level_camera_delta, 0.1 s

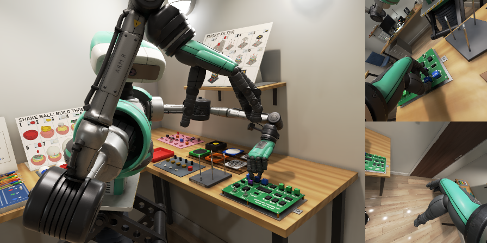R 54 102 471, 0 100 -1, 100 0 6, 96, tips 15 -12 123, 21 106 124, 4 106 125, -13 107 122, -28 104 102. L 238 443 956, -4 100 -9, 77 8 63, 7, tips 14 -32 124, 16 -63 125, 7 -45 63, -10 -43 56, -22 -42 51. Base. Camera 486, -2 21 98, 100 9 0

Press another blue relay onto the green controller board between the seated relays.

R500500500 L500500500500500500502t501502500i499500500m500500506r500501504l500501503 B500500500
